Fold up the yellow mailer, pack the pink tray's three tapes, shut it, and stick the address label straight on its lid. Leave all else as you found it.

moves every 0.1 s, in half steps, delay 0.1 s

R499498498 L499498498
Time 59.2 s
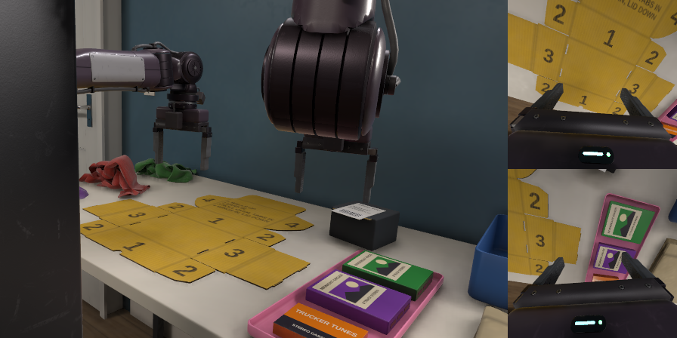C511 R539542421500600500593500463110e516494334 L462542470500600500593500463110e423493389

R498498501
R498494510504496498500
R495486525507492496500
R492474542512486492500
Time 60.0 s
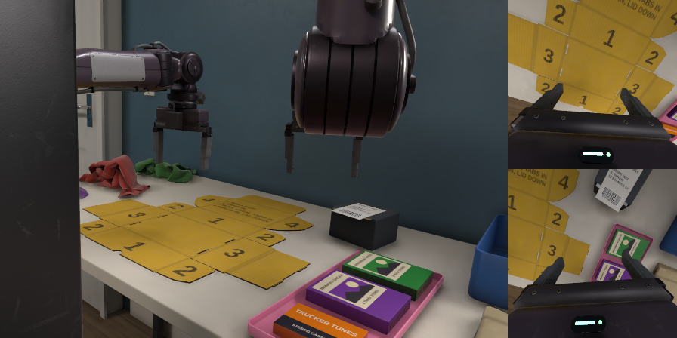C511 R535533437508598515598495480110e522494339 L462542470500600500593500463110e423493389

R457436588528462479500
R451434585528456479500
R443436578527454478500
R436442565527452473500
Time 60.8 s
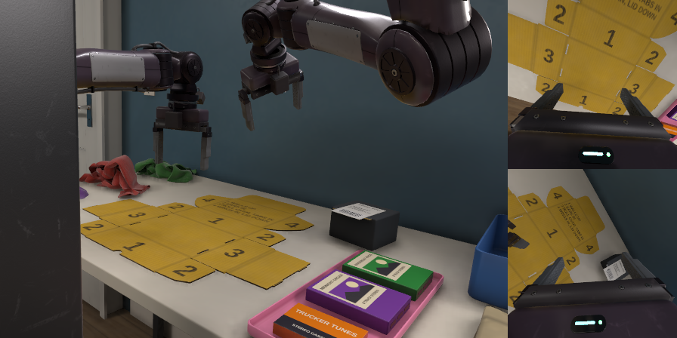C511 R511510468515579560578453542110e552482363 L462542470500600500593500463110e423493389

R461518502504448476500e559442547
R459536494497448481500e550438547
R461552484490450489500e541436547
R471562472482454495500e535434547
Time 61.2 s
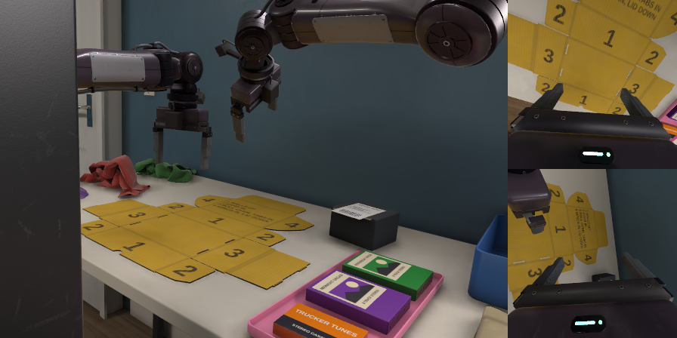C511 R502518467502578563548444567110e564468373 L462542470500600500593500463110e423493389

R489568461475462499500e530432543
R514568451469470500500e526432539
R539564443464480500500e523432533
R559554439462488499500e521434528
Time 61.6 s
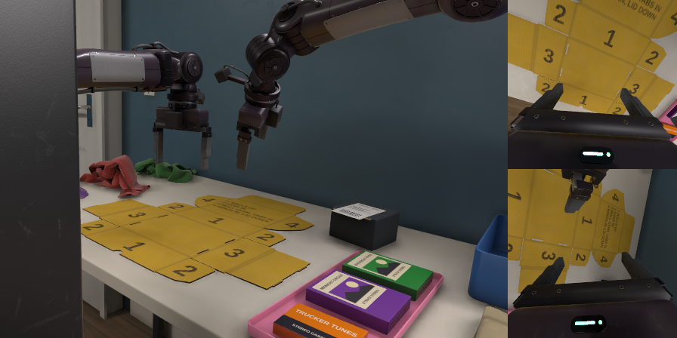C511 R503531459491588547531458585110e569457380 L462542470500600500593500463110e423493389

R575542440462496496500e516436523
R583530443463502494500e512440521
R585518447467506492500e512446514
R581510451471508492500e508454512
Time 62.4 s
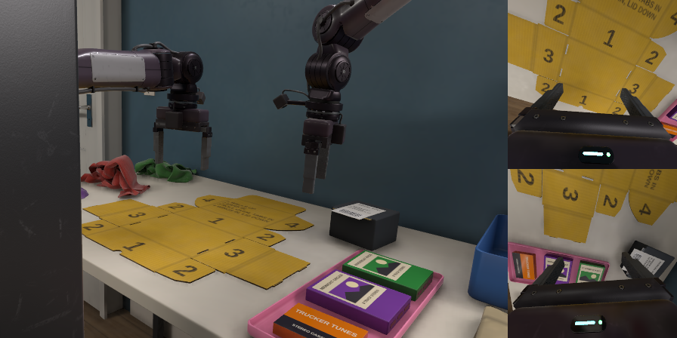C511 R535541438499600504535497594110e576435385 L462542470500600500593500463110e423493389

R514496488e496494506
hold
R499498498500500500500
hold
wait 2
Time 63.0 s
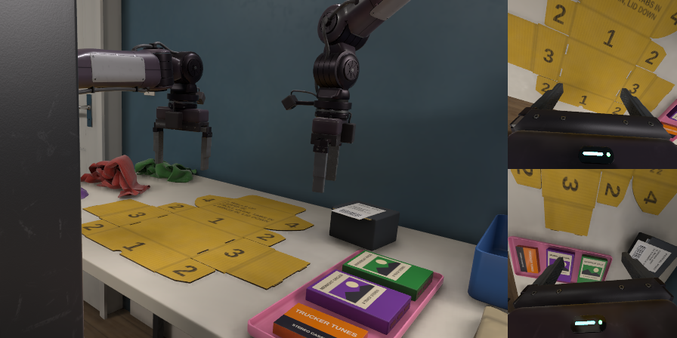C511 R538540437500600500537500593110e576432386 L462542470500600500593500463110e423493389

hold
R496498497
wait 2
R498498496
L500498500
L506494504504502500500
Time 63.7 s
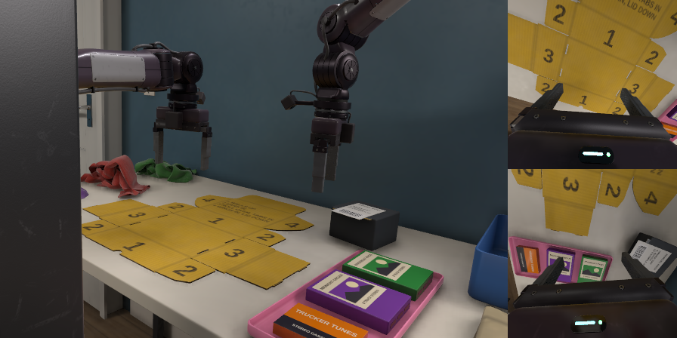C511 R538540436500600500537500593110e576432386 L462542471500600500593500463110e423493389

L516488514509506500500
L525482523514508497500
L538474530519512497500
L547466537523516497500
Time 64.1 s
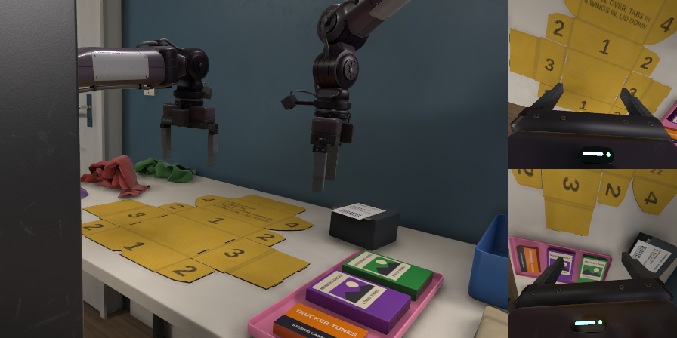C511 R538540436500600500537500593110e576432386 L466539474501600508591502459110e422493391

R499498498 L557462539528520497500
L568458538531524496500
L576456531532526493500
L581456524532530493500e485482555
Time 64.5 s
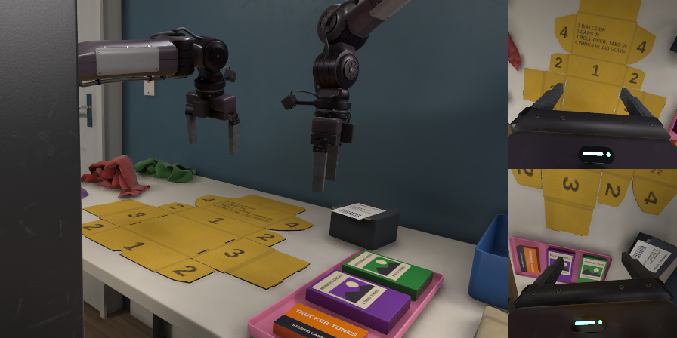C511 R538540437500600500537500593110e576432386 L483529484507595531582512444110e418491401

L586458515532534493500e481476561
L584464503530538494500e479474562
L581474491526542494500e477470561
L572484480524546495500e477464561
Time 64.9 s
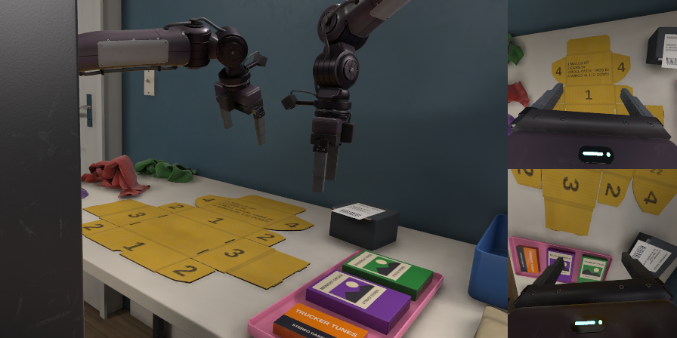C511 R538540436500600500537500593110e576432386 L499523486520586547567522429110e414487411

L561498470521550498500e473458563
L545510464517552503500e474454564
L524522463513552507500e476448563
L501532466509554513500e475440562
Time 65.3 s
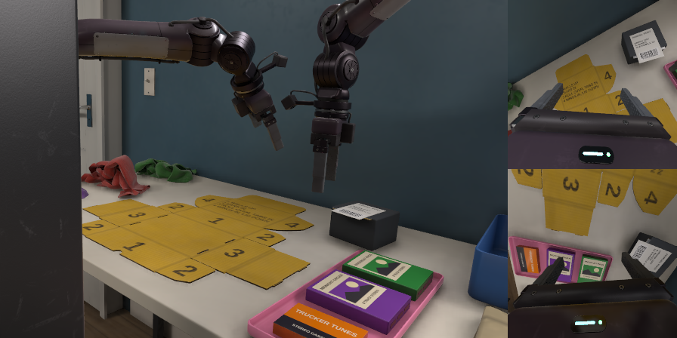C511 R538540436500600500537500593110e576432386 L512524478539579547532536412110e406475428

L473540473505552520500e474434560
L446544482501548524500e474430555
L422546492495544527500e475428548
L403542502495538530500e474424542
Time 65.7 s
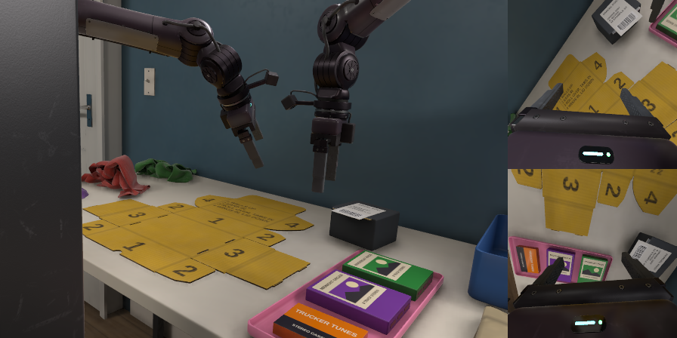C511 R538540437500600500537500593110e576432386 L502534475540586533492539408110e399460439

L385538508491532531500e475426535
L372530512488524530500e473430527
L368522514486516529500e474436520
L368514512485512528500e478444513
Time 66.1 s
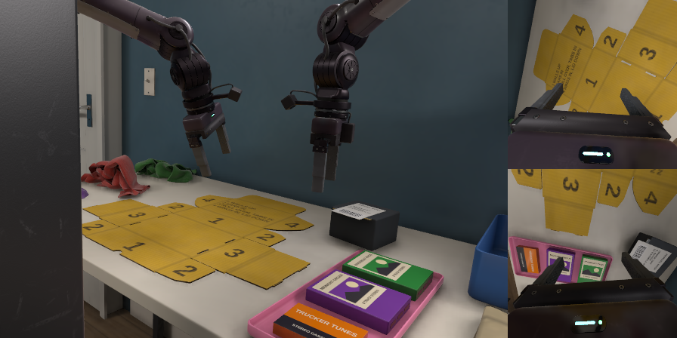C511 R538540437500600500537500593110e576432386 L478541477526594521469529409110e393448444

L372506508486508525500e478448509
L381500503487502522500e480454505
L394494502485500519500e484460504
L408492499486498516500e487466502
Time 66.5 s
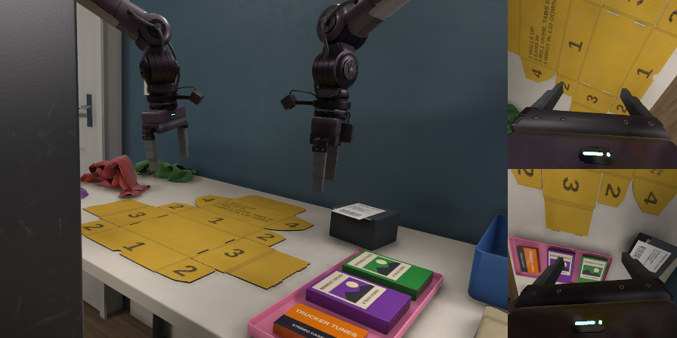C511 R538540437500600500537500593110e576432386 L451542479510599509461512409110e386436446

L424492495488496512500e492472502
L444492495491496509500e496482502
L460494495495498507500e498490501
L478496495e504498503
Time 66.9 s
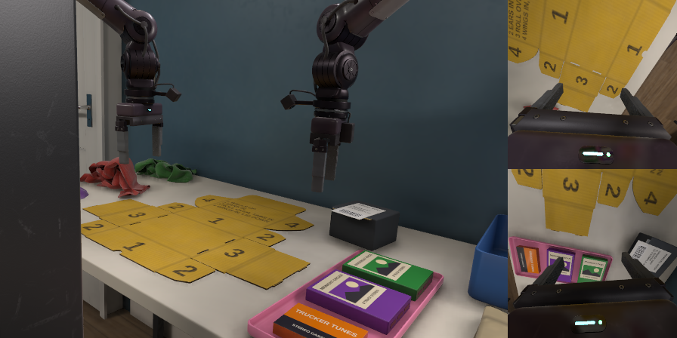C511 R538540437500600500537500593110e576432386 L435541479501600501463501407110e382429445

L491496496499500503500
hold
hold
hold
hold
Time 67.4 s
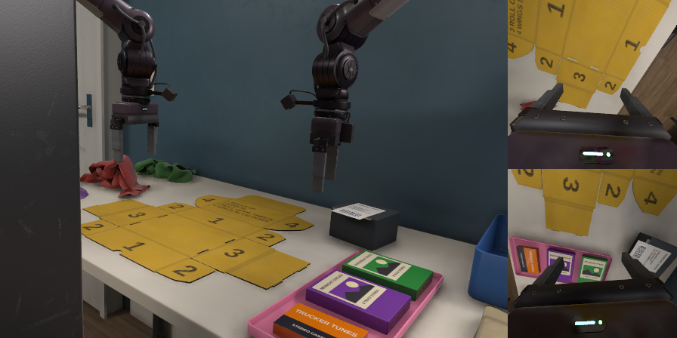C511 R538540437500600500537500593110e576432386 L434540478500600500463500407110e382429445

hold
L502498495
hold
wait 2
B500502498
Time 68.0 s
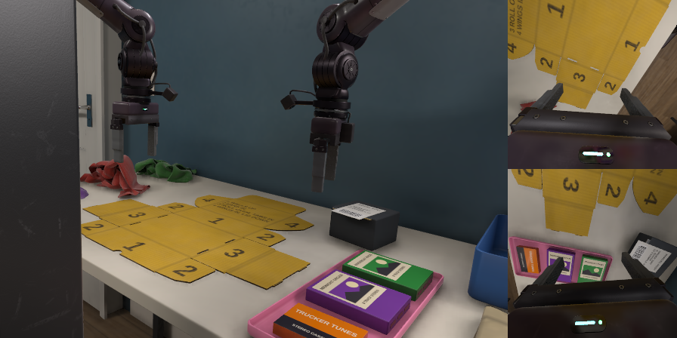C511 R538540437500600500537500593110e576432386 L434540478500600500463500407110e382429445

B502510492
B505521484
B508532475
B511541468
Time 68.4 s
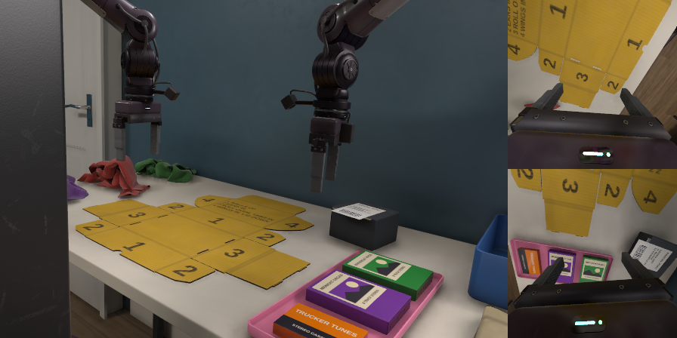C511 R536540437499600500541500591110e571432385 L434540483499600500459500409110e380429453

B513548463
B513553459
B514554458
B514552459
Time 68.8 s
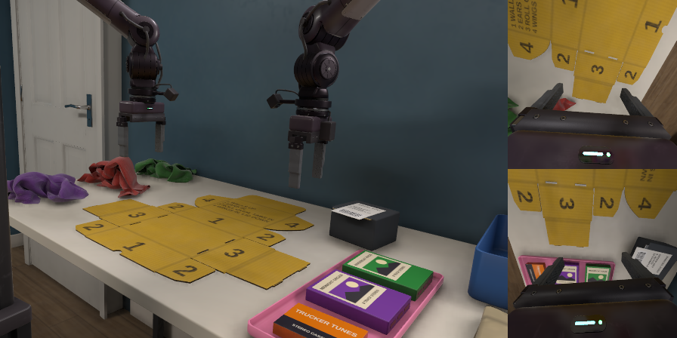C511 R529540442500600500550500586110e561432386 L432541499500600500449500414110e376429470

B513548462
B511542466
B508533472
B506523481
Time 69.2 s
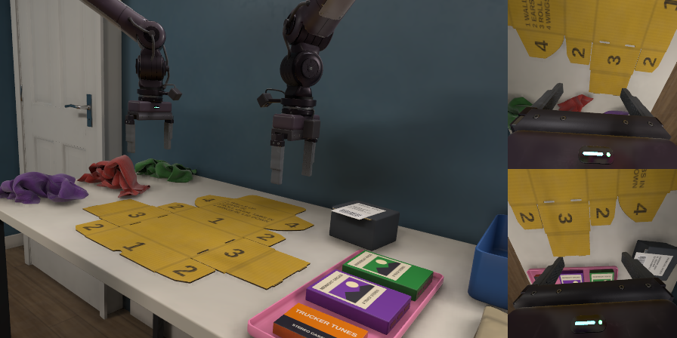C511 R523540447500600500560500580110e548432387 L433541514500600500440500420110e375429493

B503513490
hold
hold
L500496496
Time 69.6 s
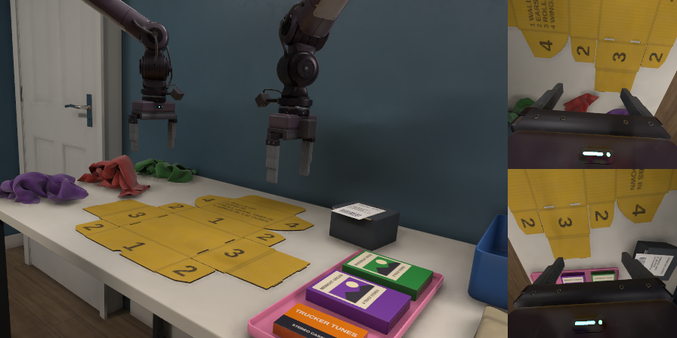C511 R522540447500600500562500578110e544432387 L434540517500600500438500422110e375429500

hold
hold
hold
hold
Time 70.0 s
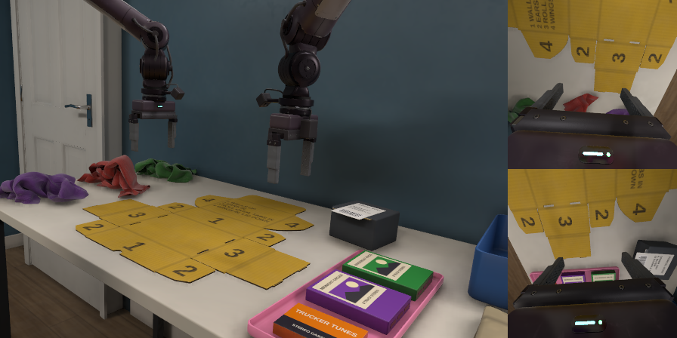C511 R522540447500600500562500578110e544432387 L434540517500600500438500422110e375429500

hold
hold
hold
R504536512500498500460 L508536507500502500460
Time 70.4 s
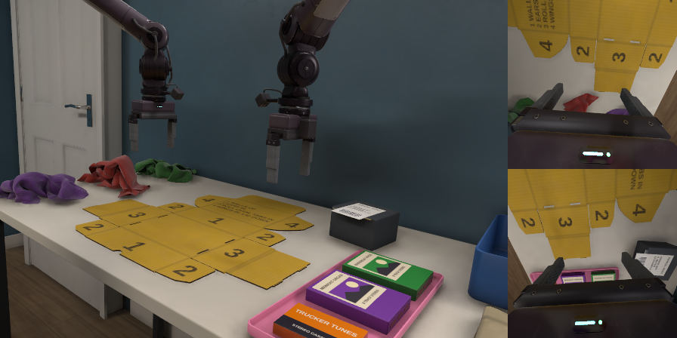C511 R522540447500600500562500578110e544432388 L434540517500600500438500422110e375429500

R507576528500496500460 L515576517500502500460
R507594532500496500460 L519594520500504500460
R508592530502494499460 L518592518502506499460
R504590518502494499460 L512590510502506499460
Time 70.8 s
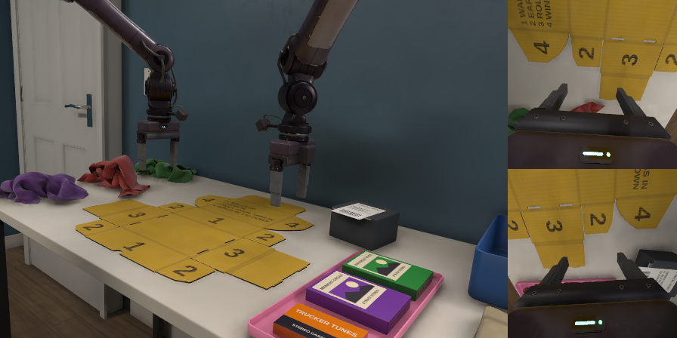C511 R523556453500600500560501580086e538440394 L437556521500600500436500423086e383436500

R502588508502494499460 L506588504502504499460
R499580503502496499464 L503578501502502499464
R500568500 L502564499500502500500
R500542500 L499540498
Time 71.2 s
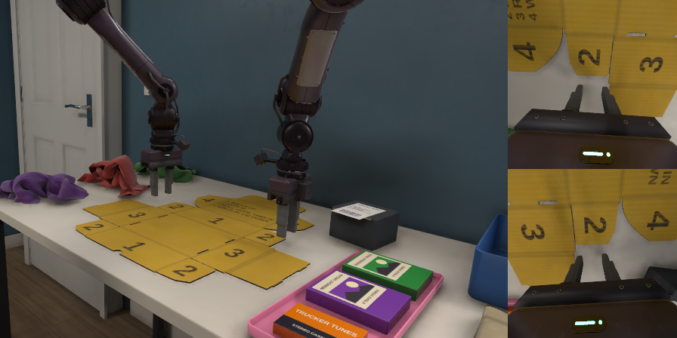C511 R524575456500600500557500582029e528452401 L439575522500600500434500425029e394449495

R499518498 L499520498
R501508497 L499510498
R500508496 L500506496502500499500
R500504496 L500502496
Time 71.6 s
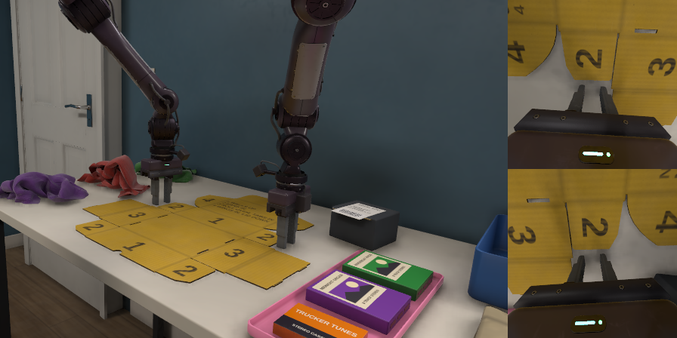C511 R524580456500600500557500582029e522457402 L439580522500600500434500425028e398454492

hold
hold
R491500504498500501500 L511500490498500501500
R483500511 L521498483
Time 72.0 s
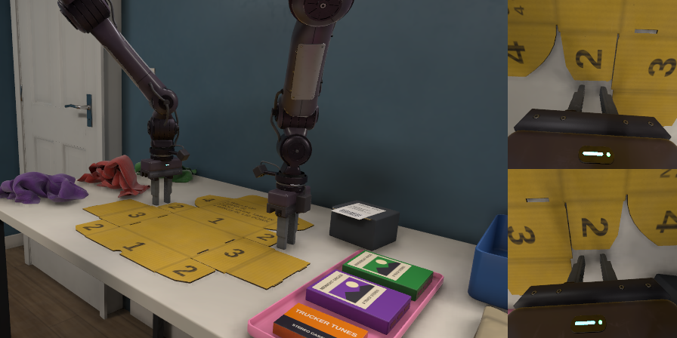C511 R524580456500600499557500582028e521458403 L439580522500600500434500425028e399455492

R478498513 L523498479498500501500e529500495
R482498509 L512498488502500499500e515498499
R487496506514498493500e518490491 L511496490512502488500
R486494507526500485500 L510492488521500479500
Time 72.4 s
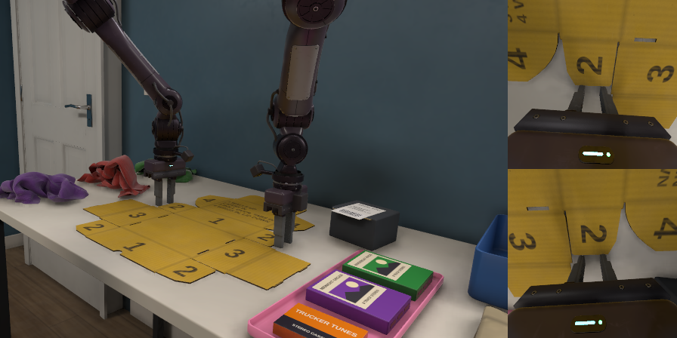C511 R522580458503600502557496582029e522457403 L441580521502600504434504425028e398453493

R484494504521512489500 L509492487516488483500
R484494504511522499500 L509492487504478491500
R485488505500516504500 L511488490496484497500
R485480510497506508500 L514480488492494502500
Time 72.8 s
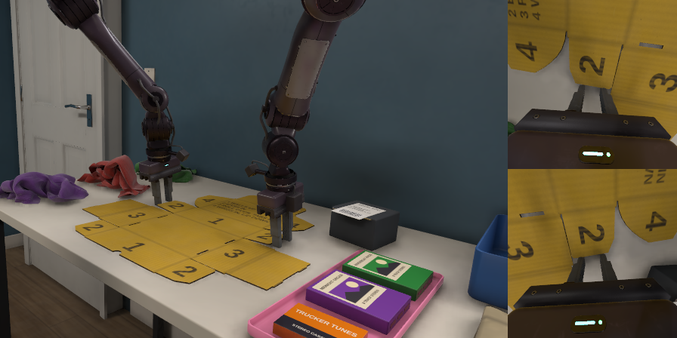C511 R522579457510599509565487575028e526456399 L441579520506599512443513419028e391452494

R481472512496500511500 L518472487490500503500
R479468512496498511500 L521470483489502501500
R480478510 L518478482493502499500
R484490508
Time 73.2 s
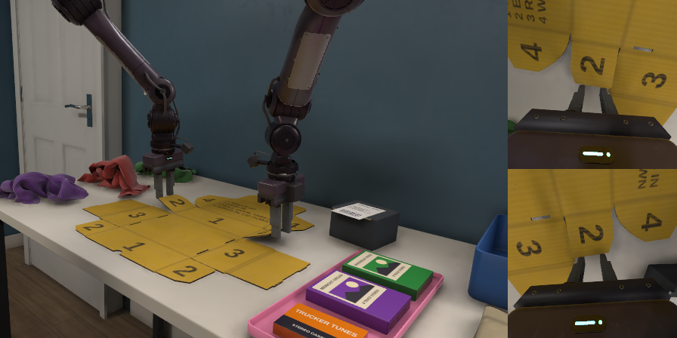C511 R521574458506600505565492576028e527453401 L442574520503600507443508418028e392449495

R486498507502500504500
hold
hold
R486492507 L513494487
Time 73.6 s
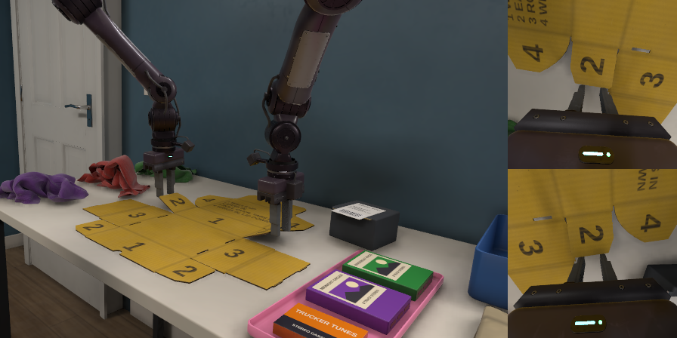C511 R521574458506600504565493576028e527453401 L442573520503600507442508419028e392449495

R484486508505500506500 L515488486496502496500
R479480512511498517500 L522480480485504487500
R473476518515496530500 L527476478475504477500
R465474524518494536500 L535476471469506473500
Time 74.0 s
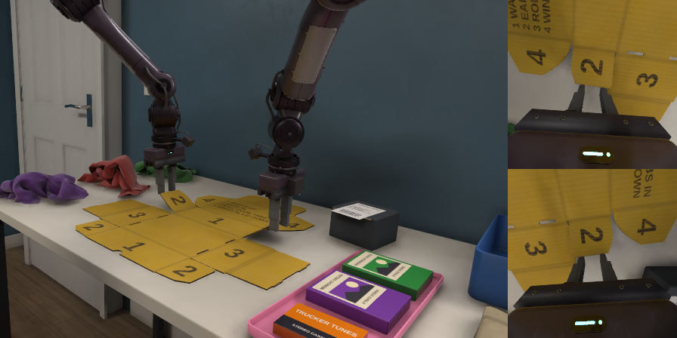C511 R518570460495599510564496577028e531451397 L445570518511599498441504419028e389447496

R461480529520492535500 L539482467469508473500
R459496529521494532500 L539494467474506475500
R457506530518498527500 L543506465479502477500
R455500531512500516500 L543502461488500484500
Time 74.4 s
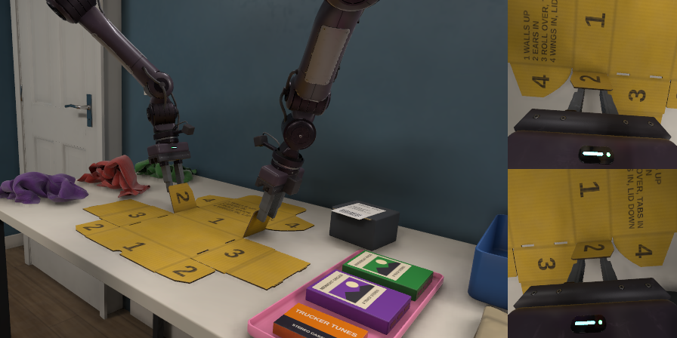C511 R511568466473594521561500579028e532453394 L452568512526594479438500422028e388449496

R453492532 L544492463
R452500533e468506538 L544498463
R452514533 L547514459e542516490
R461528530 L539530465e548522485
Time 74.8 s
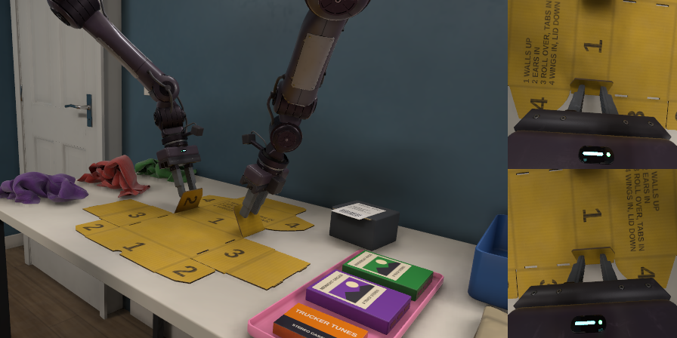C511 R501569474469592524561500579028e528456398 L462569504531592476438500422028e391452494

R470536521 L530534476
R481532512 L518532482
R487524506 L513524487
R492512502 L506512490
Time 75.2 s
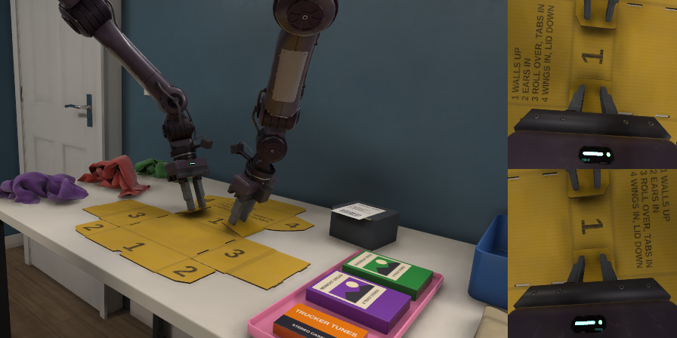C511 R495576479469592524561500579028e518461404 L468576499531592476438500421028e399457491

hold
L499500498
hold
R500492496 L499492498
R500454496 L499454498
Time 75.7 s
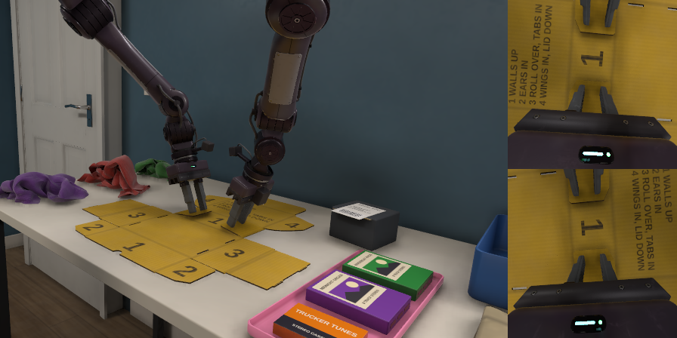C511 R494577479469592524561500579028e516462405 L469577499531592476438500422028e400458490

R501412493499500498500 L494412496503500501500
R499400471495500494500 L475400490505500506500
R495412445490498489500 L450412480508502512500
R492444417489498487500e551456463 L423444471511504513500
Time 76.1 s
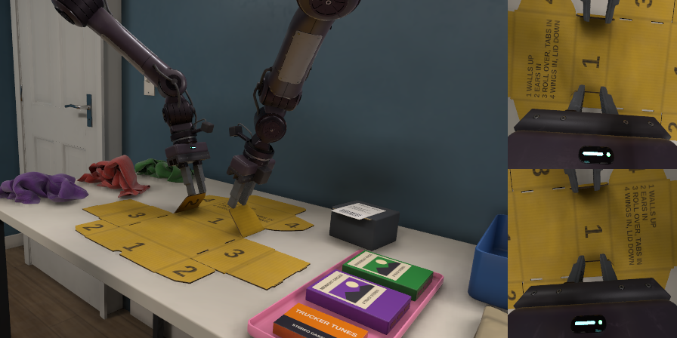C511 R494560475472594522561500579028e531451398 L465560498528594479438500421028e387446497

R490476395491498487500e542474459 L404476465511502513500
R490496385489496487500e533488454 L395496460509502513500e437476500
R490500386489496487500e526492458 L395500460509504513500e442478495
R491502388489498487500e522494460 L396500462511502513500e440482492
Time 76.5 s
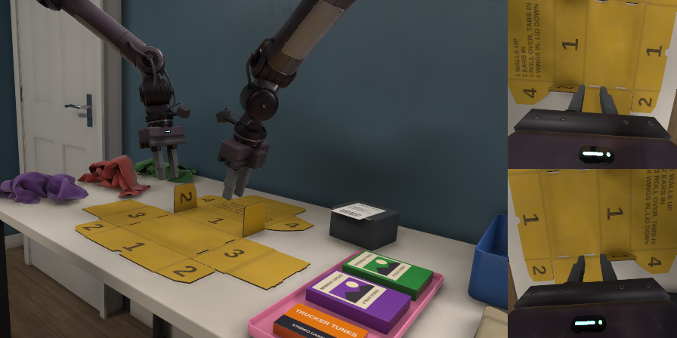C511 R492555453482597515559499580028e539447388 L445555490518597486436501423028e371440497

R491502388490498489500e519496462 L394502461511502513500
R490502386489498487500e516496465 L394500461509502513500
R489502387491498487500e513500467 L396502462509502513500
R489514392491498487500e506508472 L399514463511504513500
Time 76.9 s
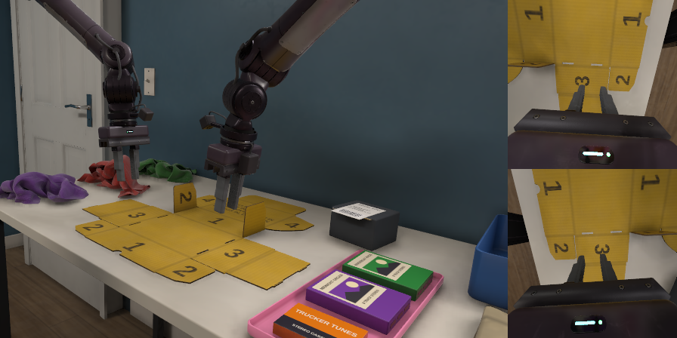C511 R490555429491599507558499581028e543446380 L422555483509599493435500424028e357436493

R493532401489496487500 L407532466510504511500
R496562428491498491500 L435562477507502510500
R497588459495498494500 L464588487505500506500
R501592484 L488590495
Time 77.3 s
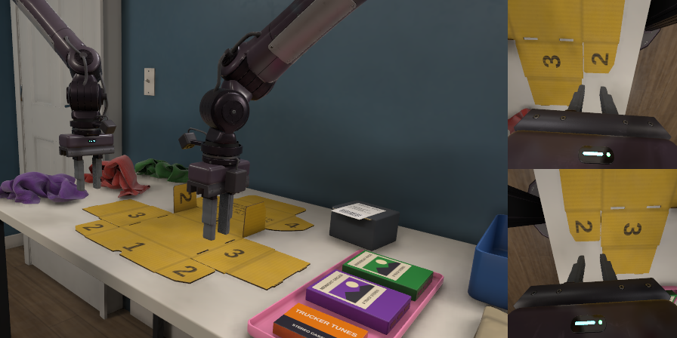C511 R488565411499600501557500582028e540453377 L404565477501600499434500425028e356441491

R501580497e473538518 L497578499501500502500
R499552498 L499550498
R498524496 L498524496
R498508496 L499508498
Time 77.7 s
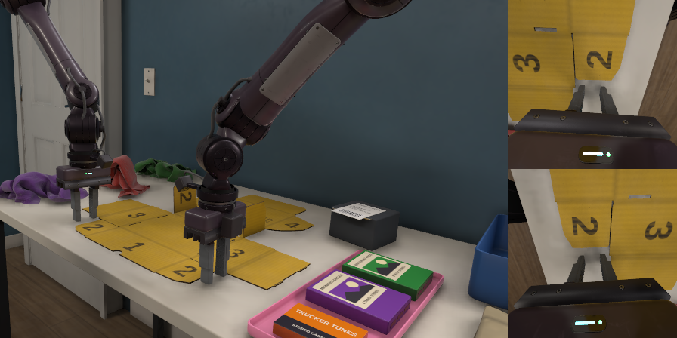C511 R488580410500600500556500583028e536459380 L403580477500600500434500425028e361448491

hold
L501502497
hold
R496502497 L502502495
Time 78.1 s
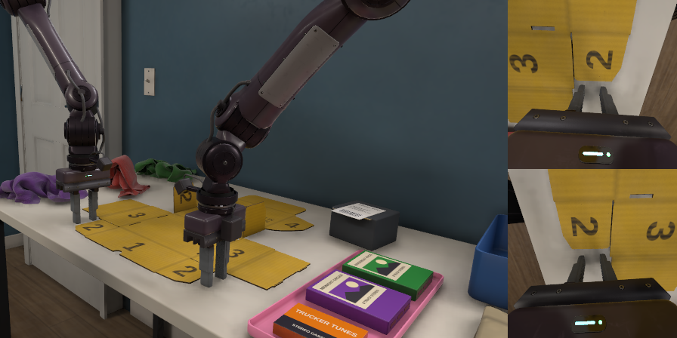C511 R488580410500600500556500583028e536459380 L403580477500600500434500425028e362448491

R488502504 L510500488
R479500511498500501500 L518500482498500501500
R478500513 L522498480
R485500510503502501500 L513500489502500499500e515502504
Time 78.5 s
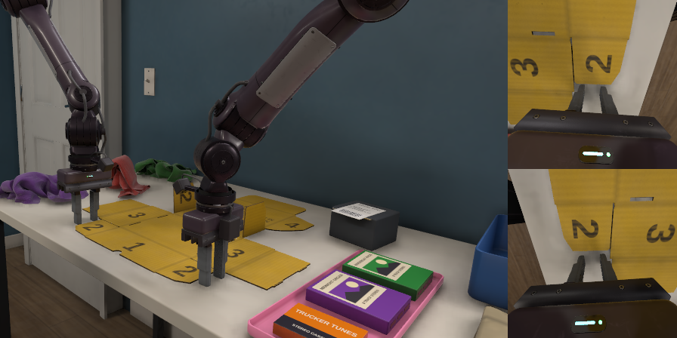C511 R486580411500600499556501583028e534460382 L405580475499600500434499425028e364450491

R487498509515500495500 L511496490512502488500
R485494510527502487500 L511494490521500479500
R484494508521512489500e498518470 L508494489513488482500
R484494508510522497500e496522469 L507494487503478492500
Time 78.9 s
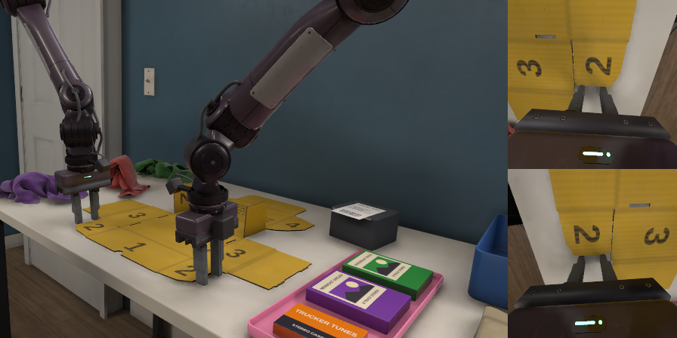C511 R486580411507599507557490582028e535461380 L405580475505599509434510425028e361449490

R488490508502518504500 L510488488496482497500
R489480510499508507500 L515480490493494499500
R484472512496500511500 L519472488491500500500
R480468514496498511500 L521468483489502501500
